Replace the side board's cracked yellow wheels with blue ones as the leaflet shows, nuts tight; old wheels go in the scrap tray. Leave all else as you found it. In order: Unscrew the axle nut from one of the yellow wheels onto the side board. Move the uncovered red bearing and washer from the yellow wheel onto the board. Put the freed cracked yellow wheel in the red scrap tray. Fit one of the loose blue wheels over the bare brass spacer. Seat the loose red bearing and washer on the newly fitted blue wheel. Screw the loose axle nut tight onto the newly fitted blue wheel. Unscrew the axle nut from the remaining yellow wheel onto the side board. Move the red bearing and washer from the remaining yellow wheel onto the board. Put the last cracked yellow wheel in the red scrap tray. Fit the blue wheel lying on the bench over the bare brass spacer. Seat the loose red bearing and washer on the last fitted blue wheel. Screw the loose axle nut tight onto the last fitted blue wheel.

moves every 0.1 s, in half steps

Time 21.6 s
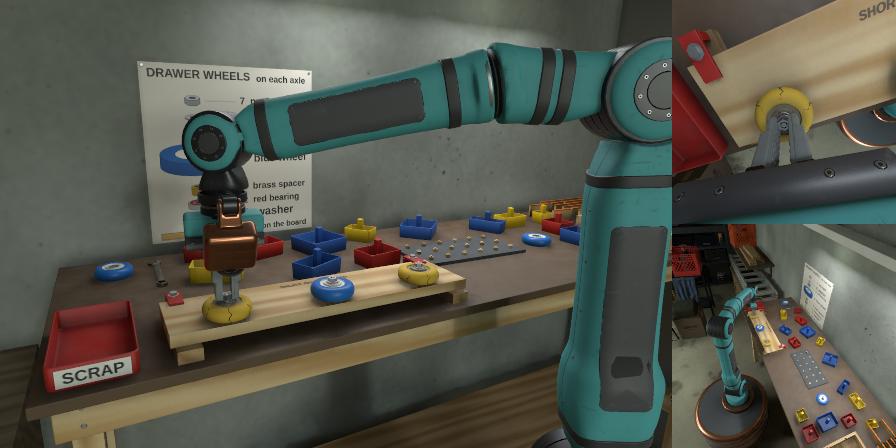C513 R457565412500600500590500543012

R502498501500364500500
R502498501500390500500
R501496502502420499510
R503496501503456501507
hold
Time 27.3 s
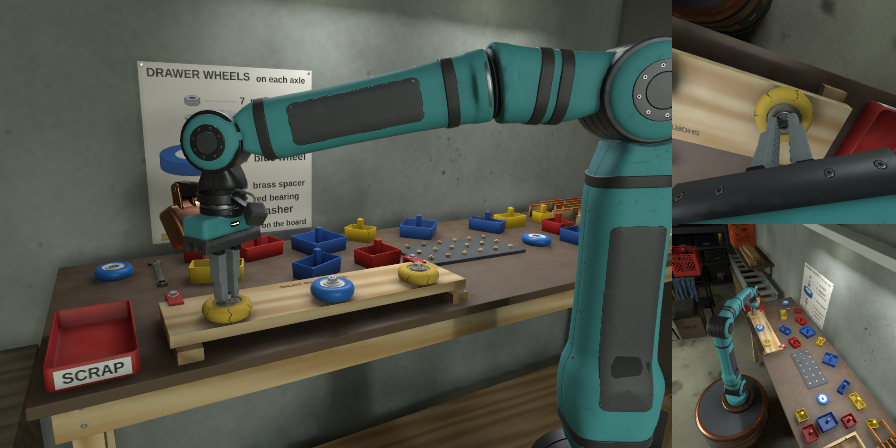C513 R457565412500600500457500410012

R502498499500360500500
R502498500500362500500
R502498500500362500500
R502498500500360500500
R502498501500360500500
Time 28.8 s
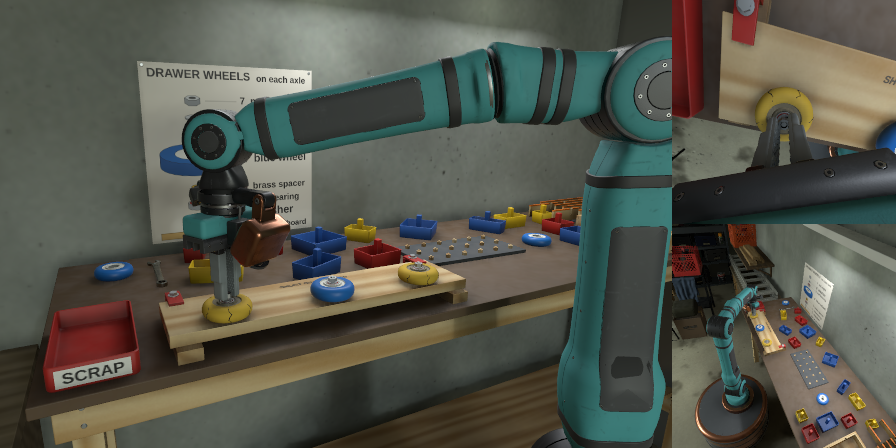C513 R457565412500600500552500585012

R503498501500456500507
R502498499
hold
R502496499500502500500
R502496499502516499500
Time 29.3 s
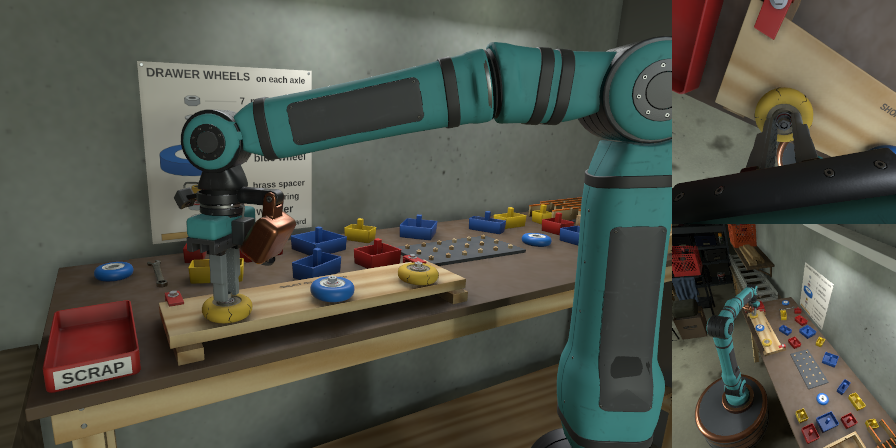C513 R457565412500600500535500594019

R502498499500536500500
R502498499500574500500
R504498500500606500500
R503496501501630502500
R503498500501636502500
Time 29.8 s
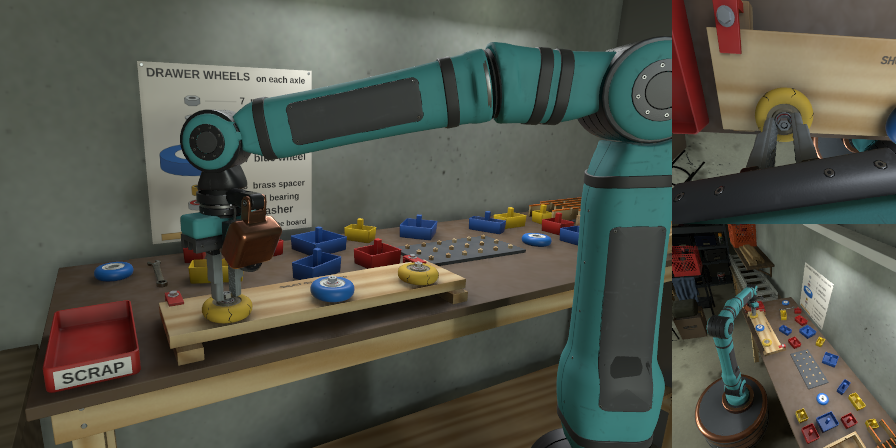C513 R457565412500600500579500562019

R503498500500640500500
R503498499500640500500
R502496499500640500500
R502496500500638502500
R504496499500638502500
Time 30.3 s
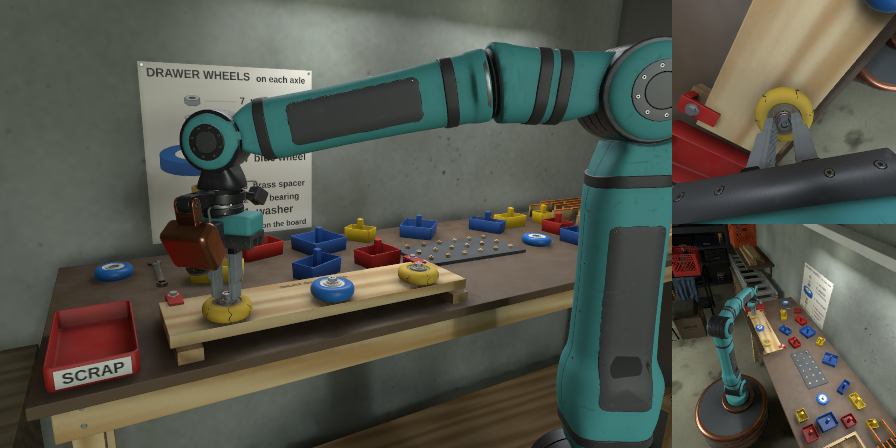C513 R457565412500600500593500464019

R504498500501640502500
R504498500500640500500
R503498500500640500500
R501498498500640500500
R503496499500640500500
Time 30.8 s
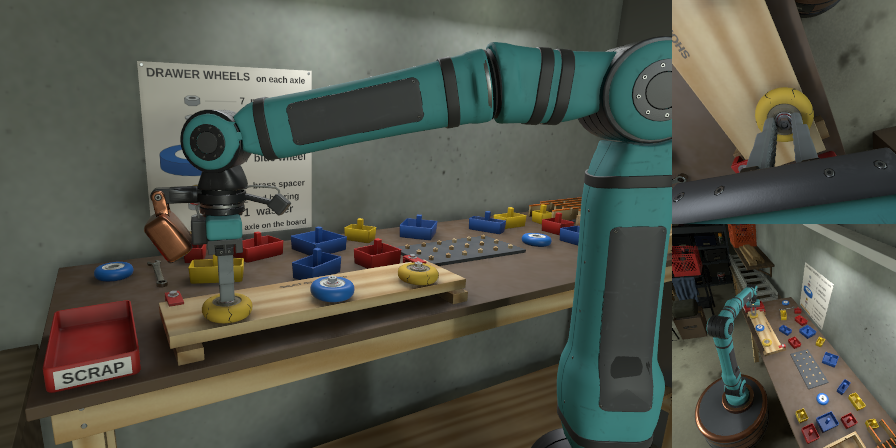C513 R457565412500600500517500402019

R502496498500640500500
R502496500500638502500
R502498500502638501500
R503498501502640499500
R503498500500640500500
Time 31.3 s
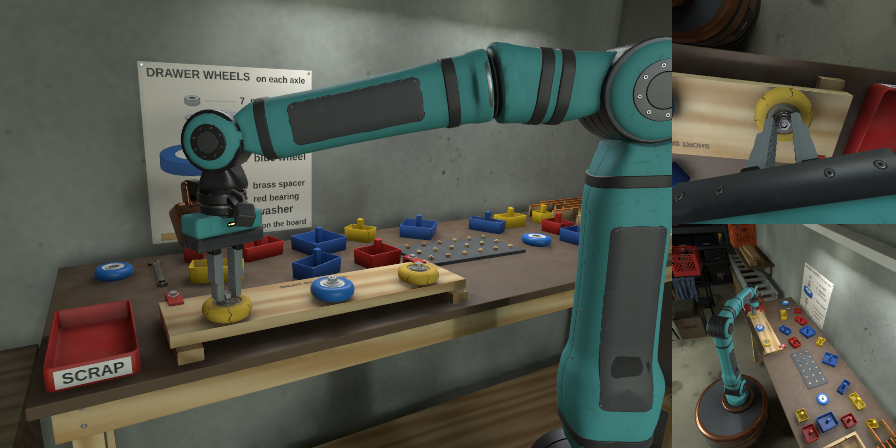C513 R457565412500600500425500434019

R503498500500640500500
R503498499500640500500
R503496499500640500500
R502496498500638500500
R502496500500634500500
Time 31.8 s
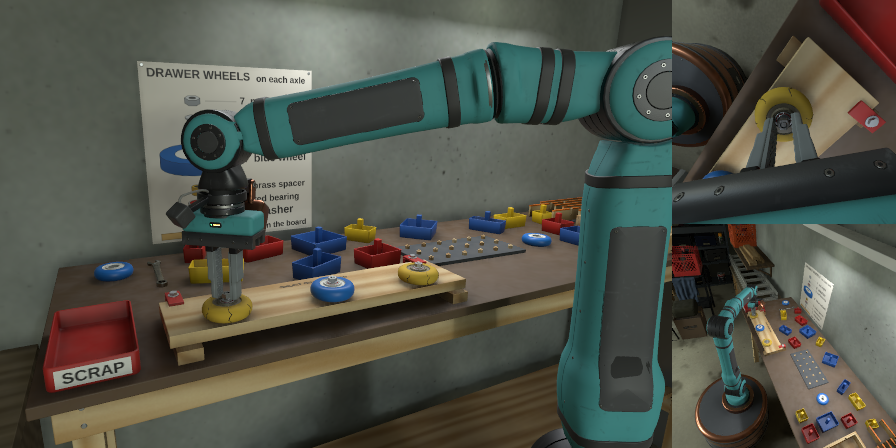C513 R457565412500600500405500531019

R502498499500610500500
R503498501500580500500
R503498500500544500500
hold
hold
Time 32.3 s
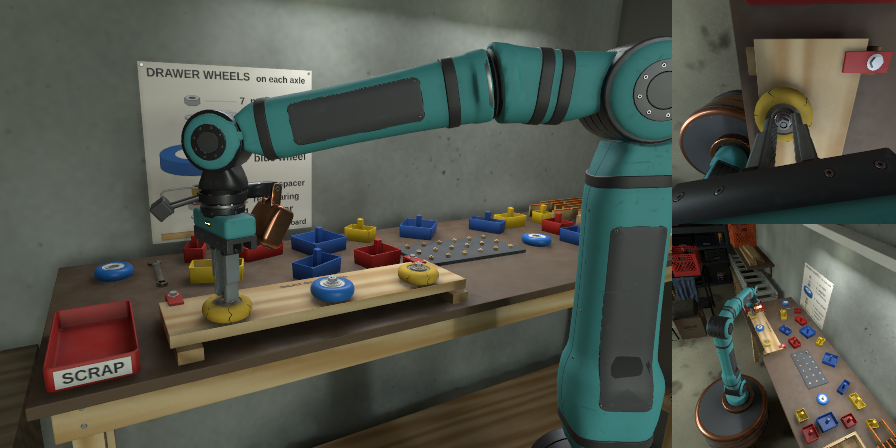C513 R457565412500600500436500577019

R503498500500500500481
hold
hold
hold
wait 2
R503496500500484500500
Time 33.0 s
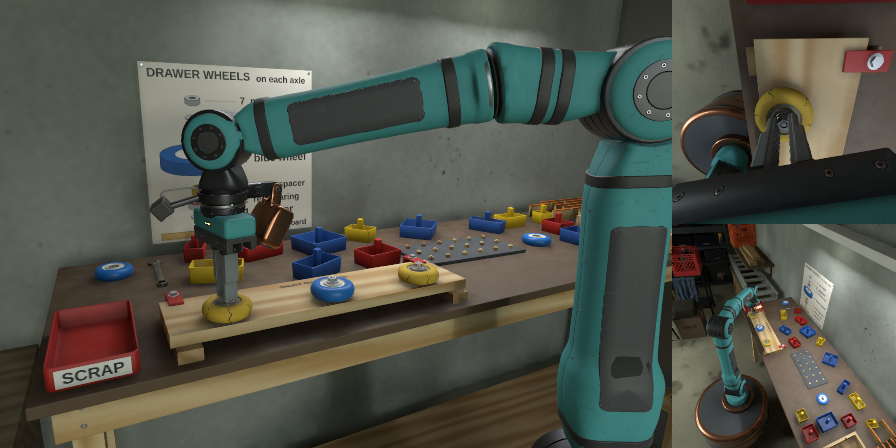C513 R457565412500600500436500576012

R503496500500464500500
R503496500502426501500
R503496500501394501500
R503496500501372502500
R502496499500364500500
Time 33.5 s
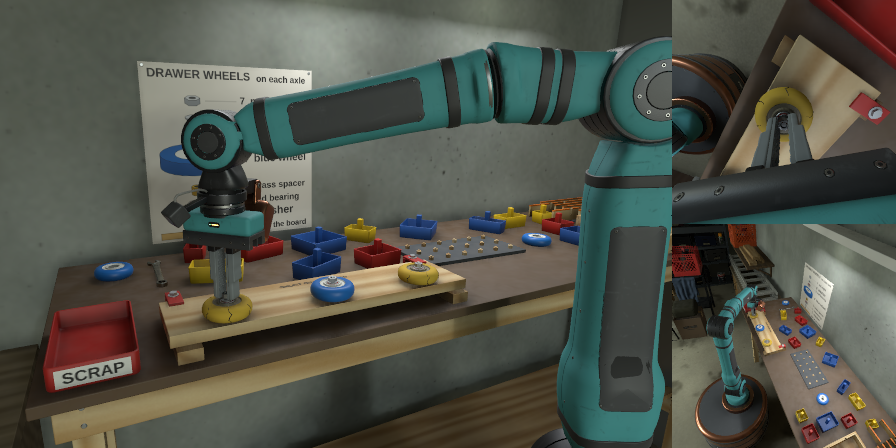C513 R457565412500600500402500522012

R502496499500360500500
R502496500500360500500
R502496500500360502500
R502496501499360502500
R503496499499360502500
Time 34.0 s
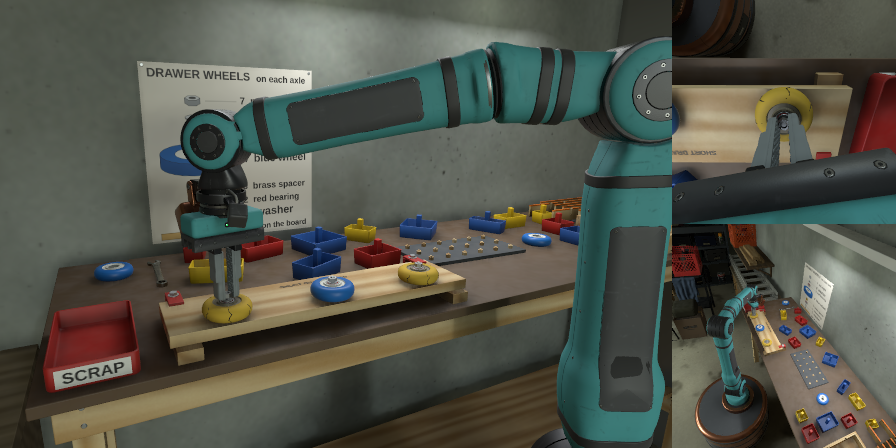C513 R457565412500600500431500427012

R503496500500360500500
R503496500500362500500
R502496499500362500500
R502498500500360500500
R502498500500360500500
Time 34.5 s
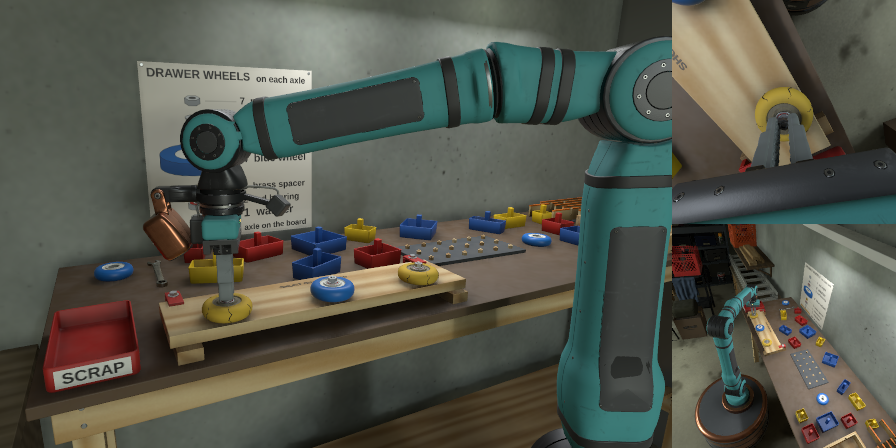C513 R457565412500600500527500404012

R502498500500360500500
R502498501500360500500
R503498499500360500500
R503498500500360500500
R503498501500362500500
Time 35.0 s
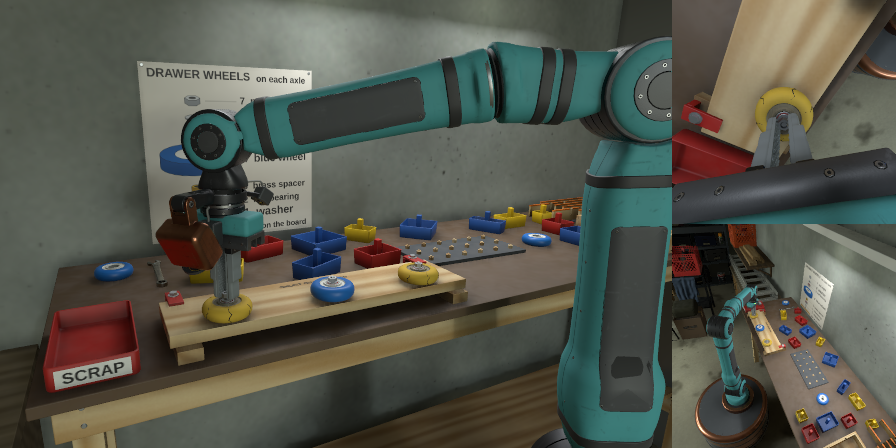C513 R457565412500600500596500474012

R502498499500362500500
R502498500500360500500
R502498500500360500500
R502498500500360500500
R502498501500366500500
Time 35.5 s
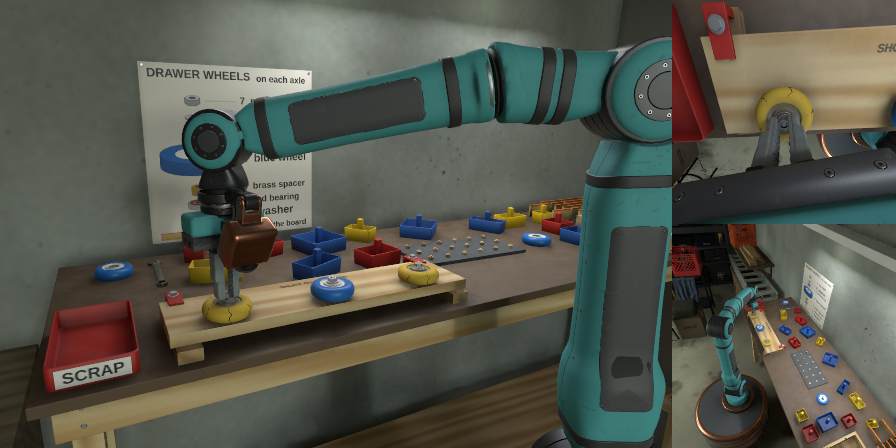C513 R457565412500600500573500569012

R502498501501390498500
R503498500502422499510
R503498501500456500507
R502496499500482500500
R502496499500510500500
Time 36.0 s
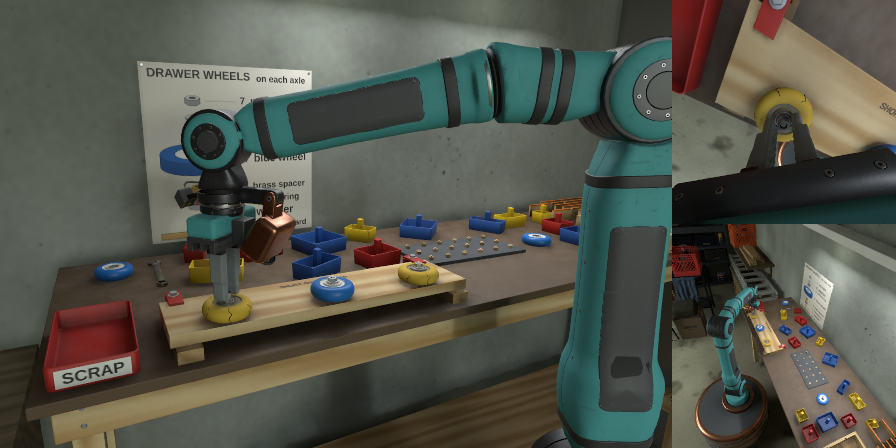C513 R457565412500600500535500594019

R502496499500536500500
R502498499500574500500
R504498500500606500500
R504498500500628500500
R503498500500638500500
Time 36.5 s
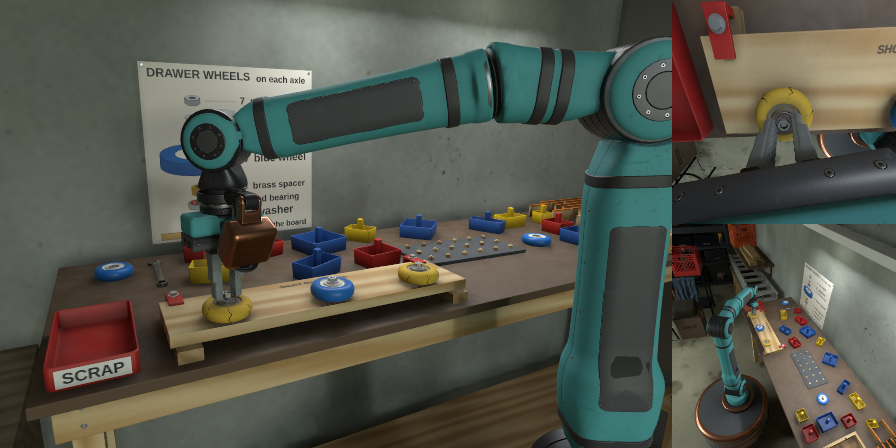C513 R457565412500600500584500554019

R503496500502640501500
R503496499500640500500
R502496499500640500500
R502498500500640500500
R502498500500640502500
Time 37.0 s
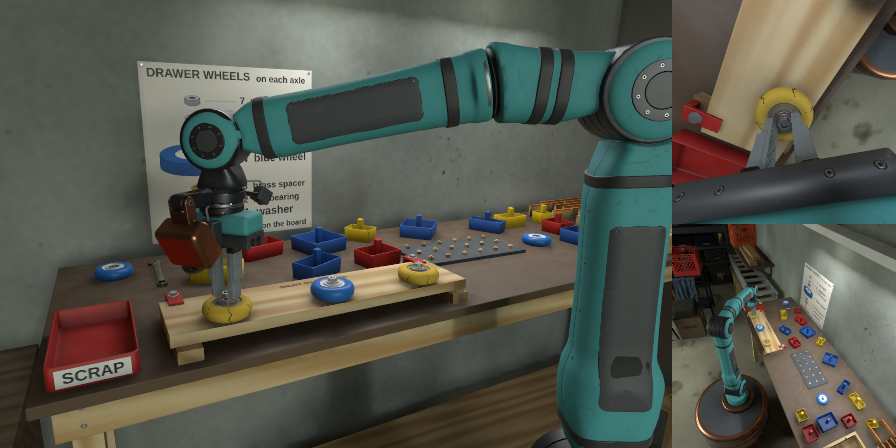C513 R457565412501600500589499455019

R502498499501638502500
R504496500501638502500
R503498500500640500500
R503498499500640500500
R503498499500640500500
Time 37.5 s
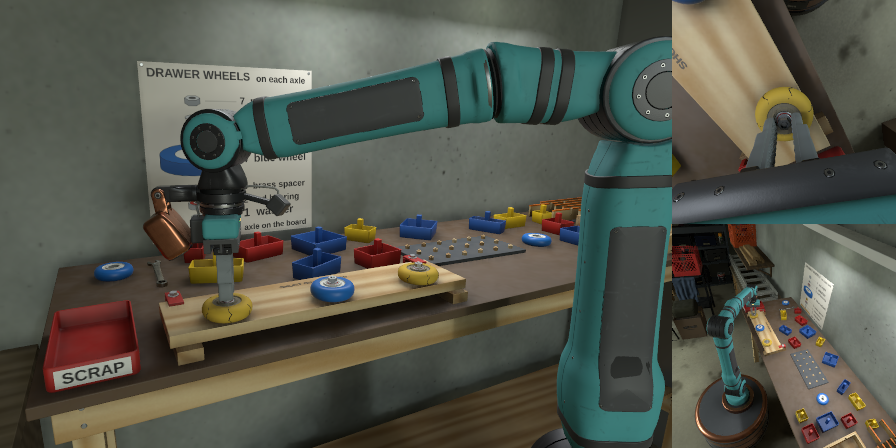C513 R457565412500600500507500400019

R502496498500638500500
R502496500500640500500
R502496500500640500500
R503498501500640500500
R503498500503638500500
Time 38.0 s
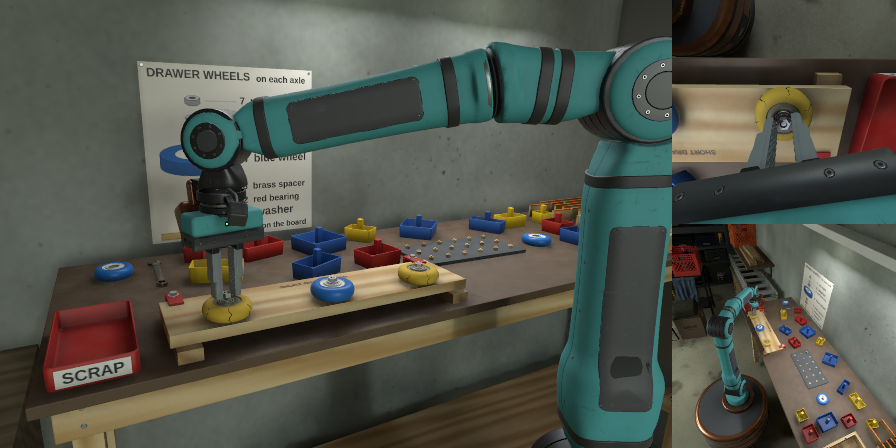C513 R457565412500600499418500443019

R503498500503638500500
R503498499502640501500
R503498499500640500500
R502496498500640500500
R502496500500634500500
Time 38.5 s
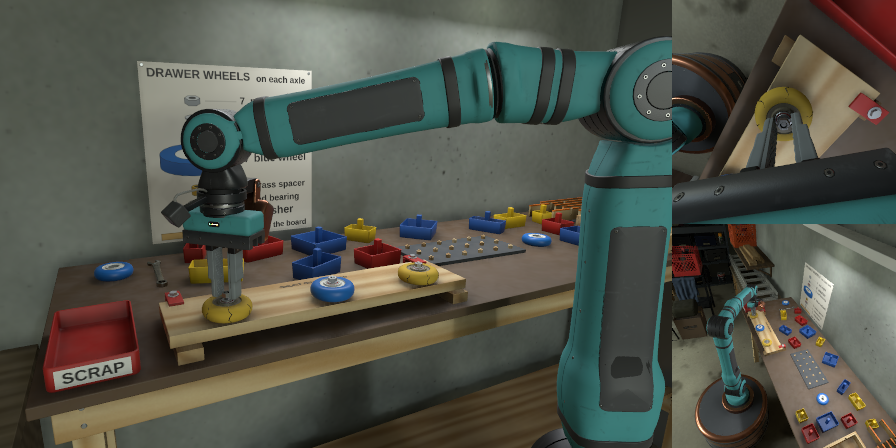C513 R457565412500600500409500540019

R502498499500610500500
R503498501500578500500
R503498500500544500500
hold
hold
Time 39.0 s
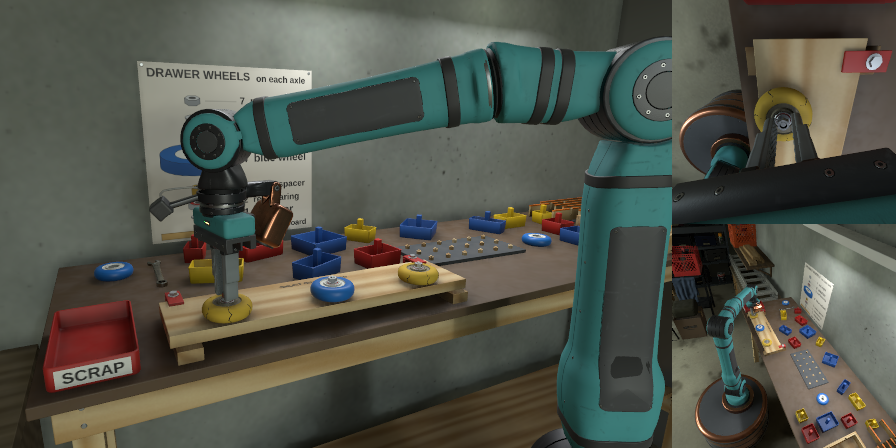C513 R457565412500600500436500577019

R503496500500500500481
hold
hold
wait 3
R503496500500484500500
R503494500500464500500
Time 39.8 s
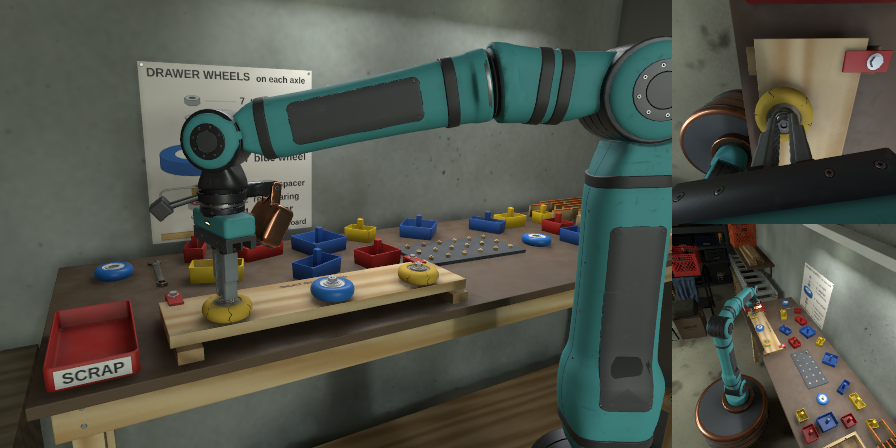C513 R457565412500600500434500575012

R503494500500426500500
R503494500499394501500
R503494500498370501500
R502494499500362500500
R502494499501360502500
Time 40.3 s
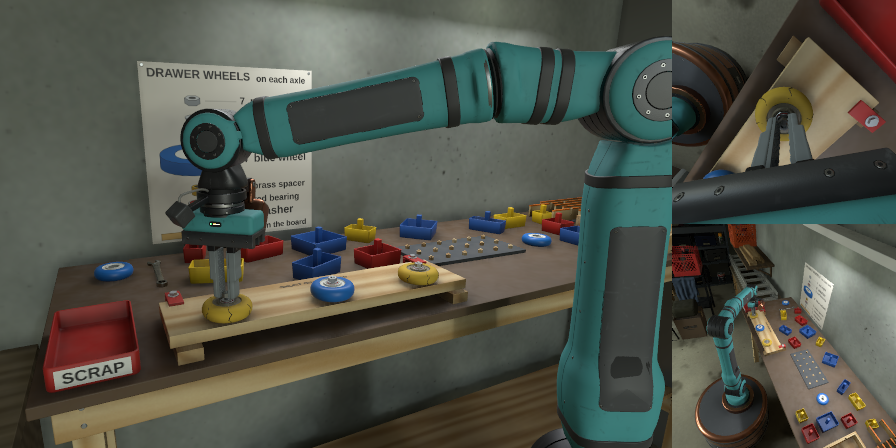C513 R457565412500600500401500511012

R502494500500360502500
R502494500500360502500
R502494501500360500500
R503494499500360500500
R503494500500360500500
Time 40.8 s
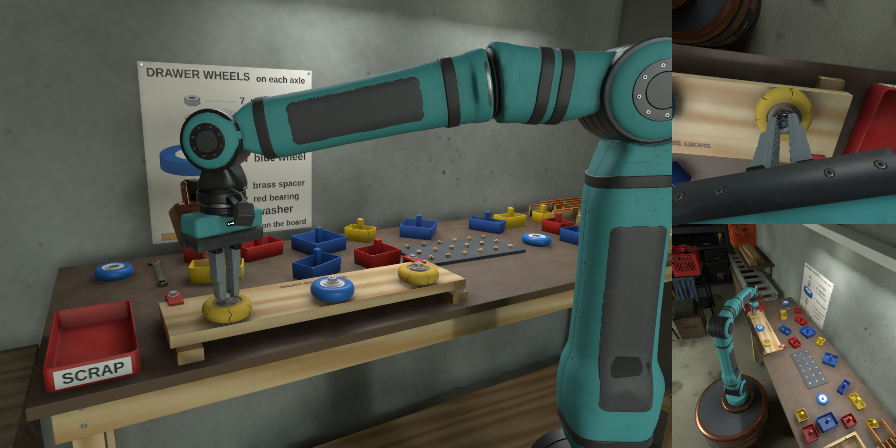C513 R457564412500600500440500420012

R503494500498360501500
R502494499498360501500
R502494500500360500500
R502494500500360500500
R502494500500360500500
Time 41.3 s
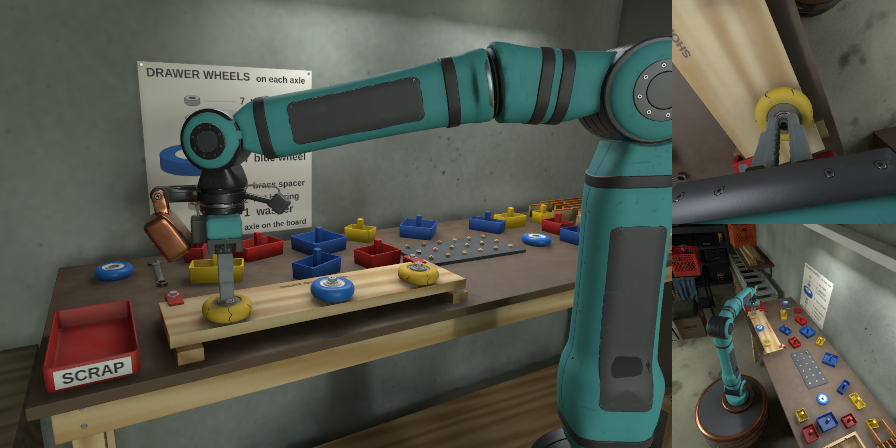C513 R457564412500600500538500407012

R502494501500360500500
R503494499500360500500
R503496500500358500500
R503496501500358500500
R502496499500360500500
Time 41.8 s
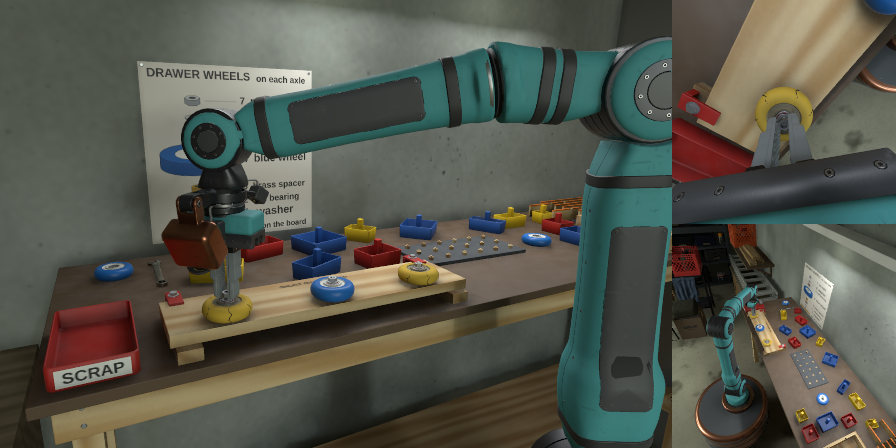C513 R457564412500600500599500486012

R502496500500360500500
R502496500500366500500
R502494501500390500500
R502492501500420500500
R503494500500456500500
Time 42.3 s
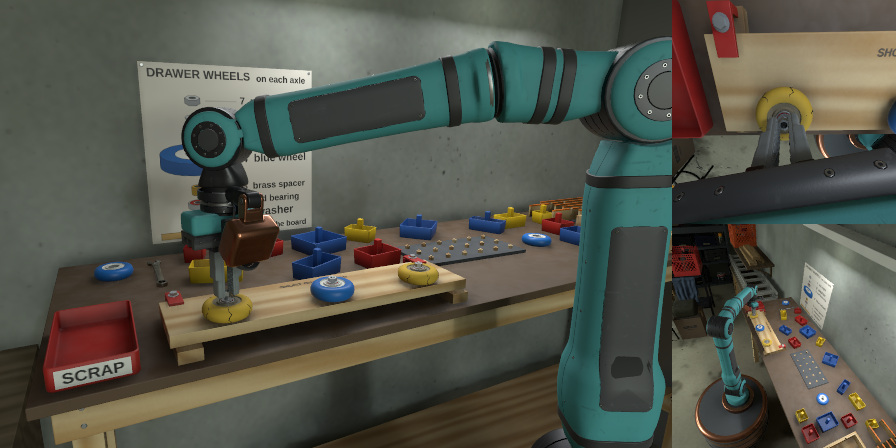C513 R457564412500600500574500568012

R503496500500480500500
hold
hold
hold
R507488502
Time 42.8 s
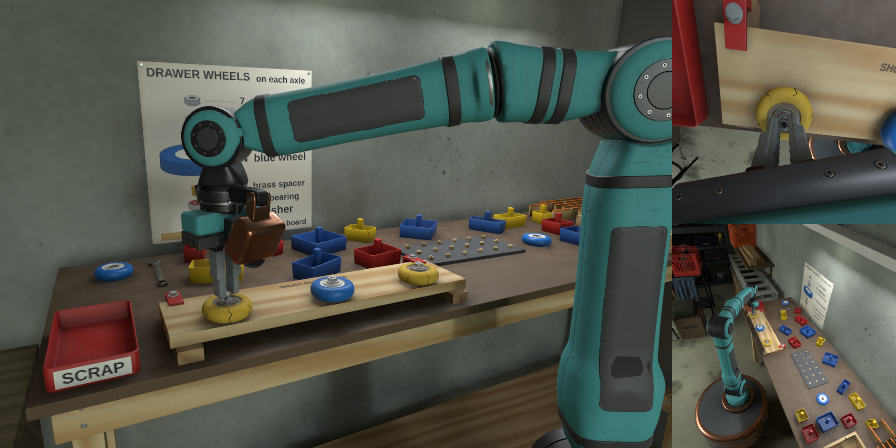C513 R457564412500600500567500574012

R517480509
R540478526
R565486544
R580506555
R580526555
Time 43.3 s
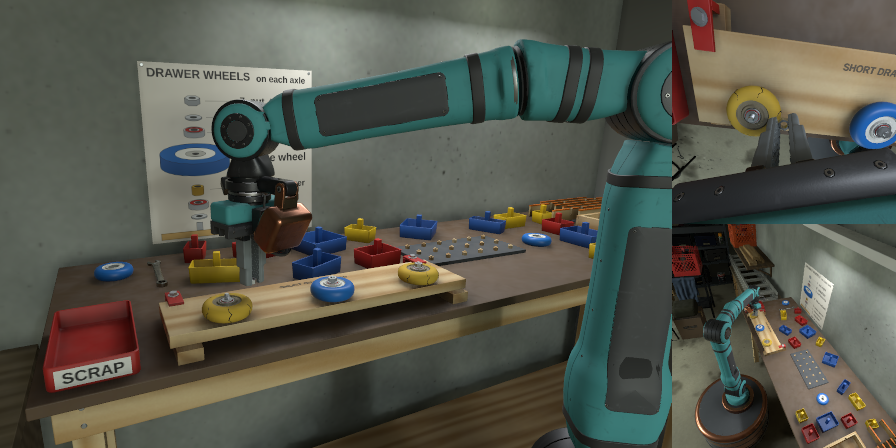C513 R467562420499600499567501574012

R559544541501500499500
R536552524
R515548511
R506538503
R503522500
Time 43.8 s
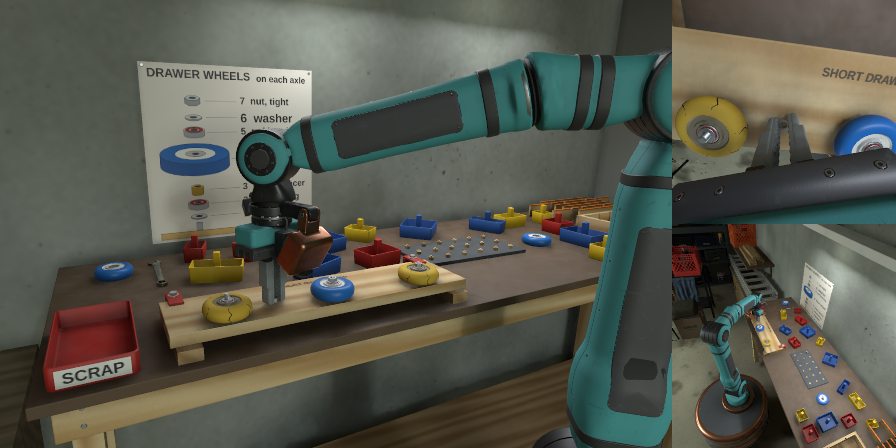C513 R473572424500600500567500574012

hold
hold
hold
R503500500500500500512
hold
hold
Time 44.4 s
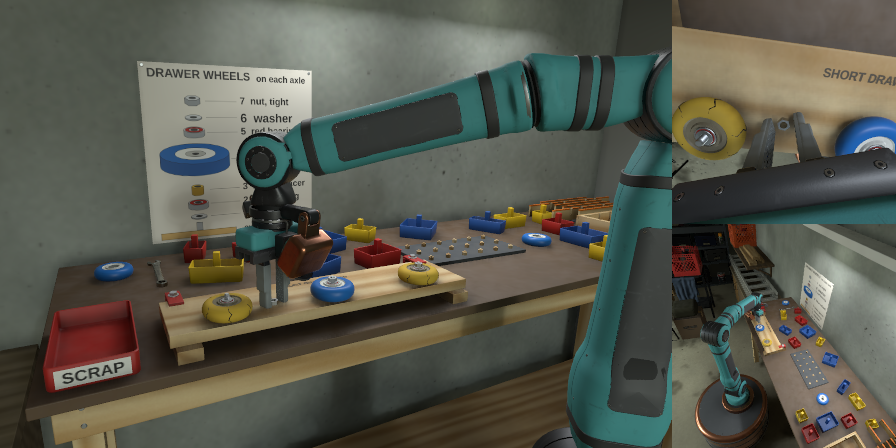C513 R473573424500600500567500574024

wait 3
R501486499
R501474499500500500540
R499454496500500500540
R492446491500500500540
R471450477500500500540
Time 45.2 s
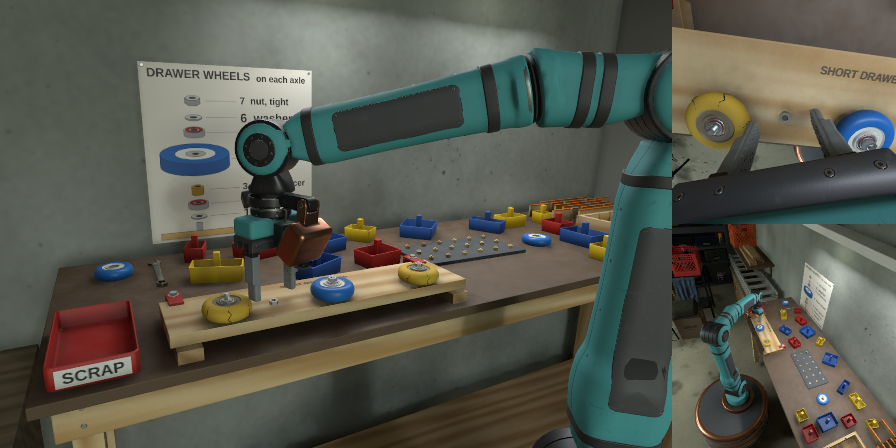C513 R473567424501600500567499574068

R445460458
R429476446
R429488446
R443494455
R460498468
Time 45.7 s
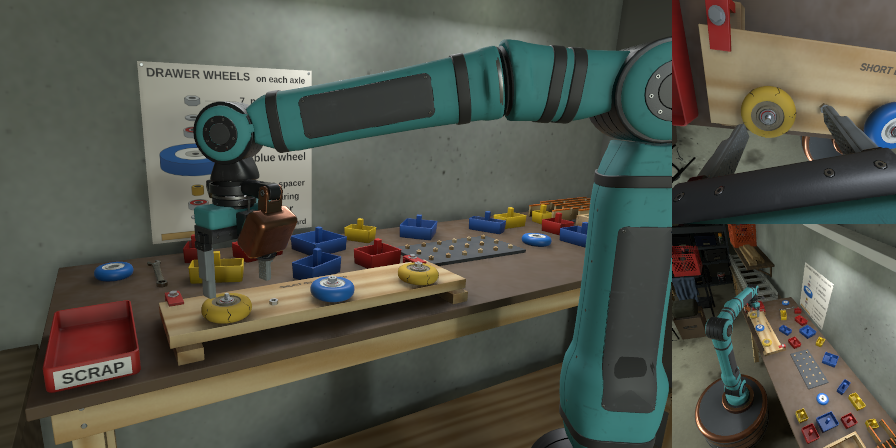C513 R460562414501600500568499574092

R481498482
R493500493
R500506497
R501516499
R503530500
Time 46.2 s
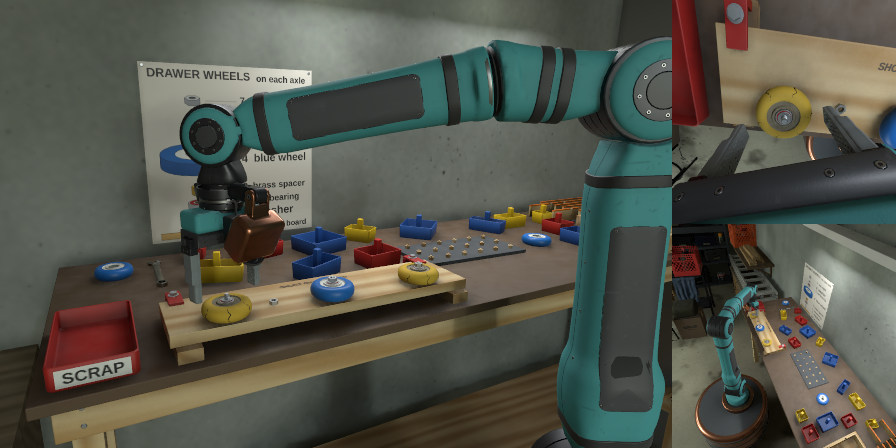C513 R457563412500600500567500574092

R503540500
R503538500
R503530500
R503518500
hold
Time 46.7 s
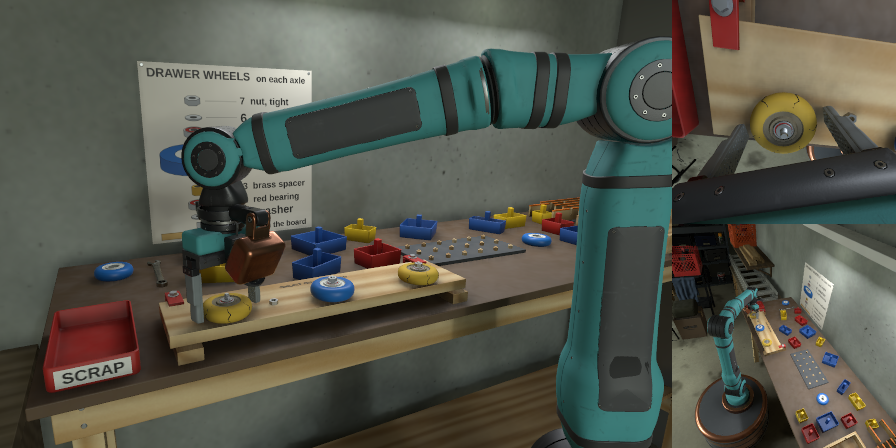C513 R457571412500600500567500574092

hold
R503496500500500500460
R503496500500500500460
R501496499500500500460
R501498499500500500460
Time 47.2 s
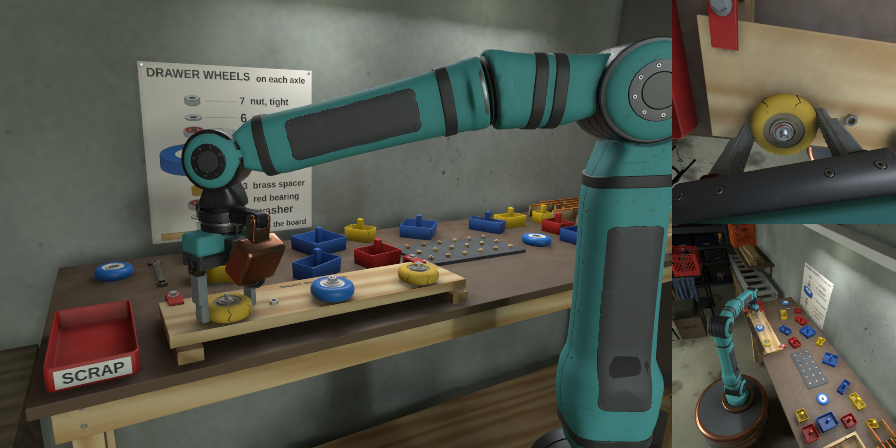C513 R457571412500600500567500574074

R501498499500500500490
R503498500501500501490
R503498500501500501490
hold
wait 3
R503494500
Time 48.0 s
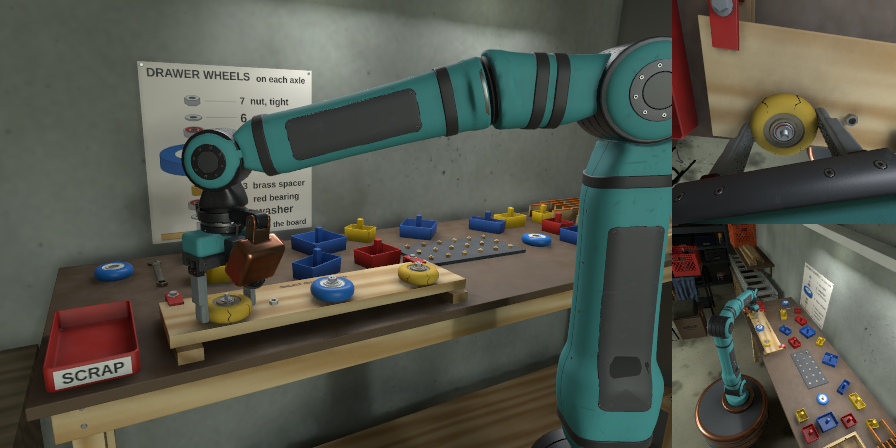C513 R457571412500600500567500574074

R503490500
R503484500
R504482499
R503478500
R501476499
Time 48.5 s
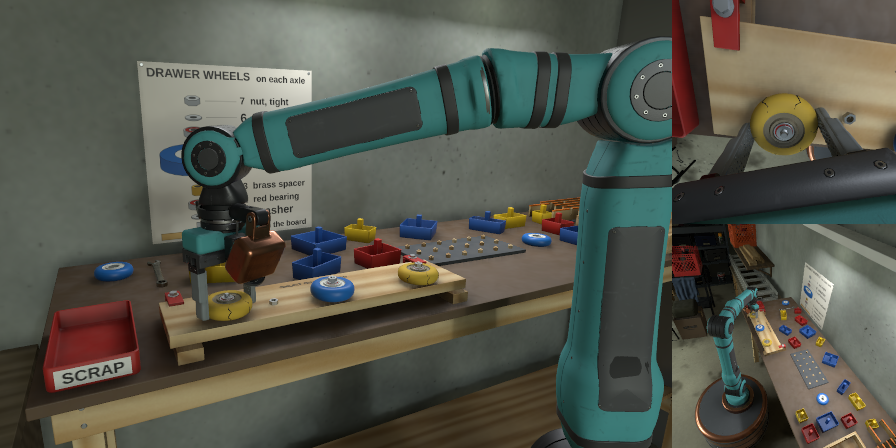C513 R457570412500600500567500574074

R501480499
hold
R503496500
R503504500
R503510500
R503516500
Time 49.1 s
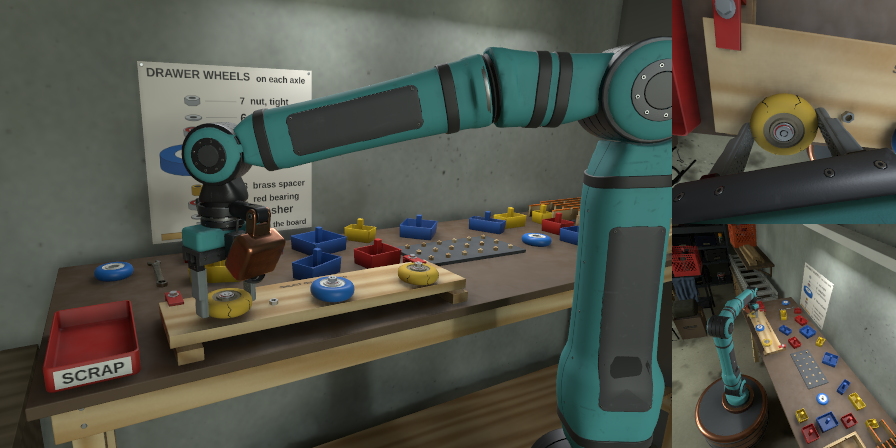C513 R457570412500600501567500574074

R501512499
hold
hold
R503500500499500501510
hold
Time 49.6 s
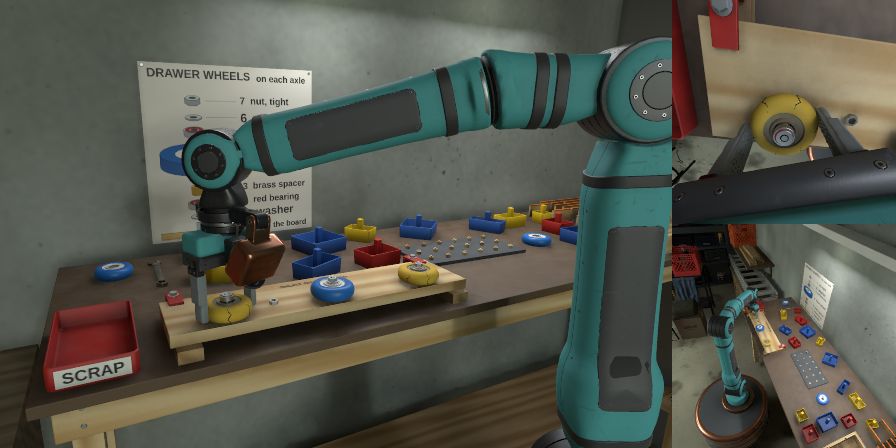C513 R457571412500600500567500574084

hold
R504496499500500500500
hold
R501484499
R501474499
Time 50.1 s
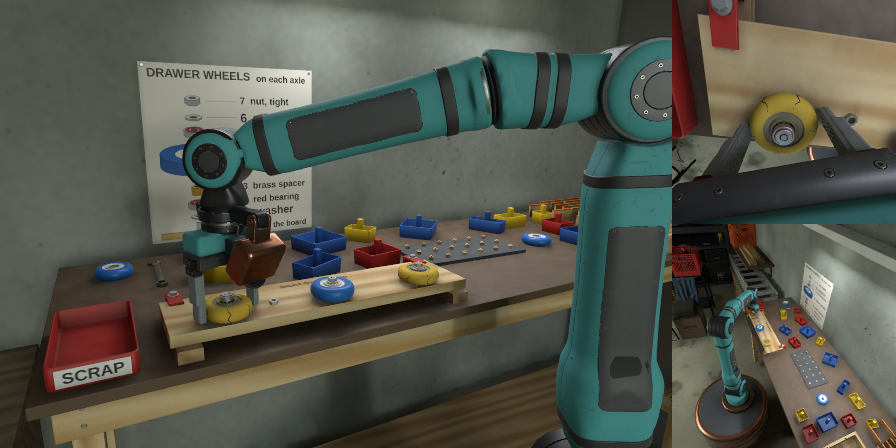C513 R457570412500600500567500574084

R501464499
R503462500
R503472500
hold
hold
